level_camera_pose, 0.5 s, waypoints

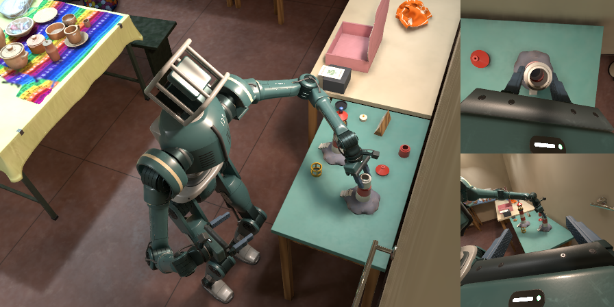R -146 1311 774, 78 8 62, 62 -11 -77, 110. L 332 1566 1097, 33 91 -25, -61 0 -79, 49. Base. Camera 1713, -10 77 63, 99 13 0
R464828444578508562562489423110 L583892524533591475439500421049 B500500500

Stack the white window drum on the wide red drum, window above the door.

L584895524533591475439500421041
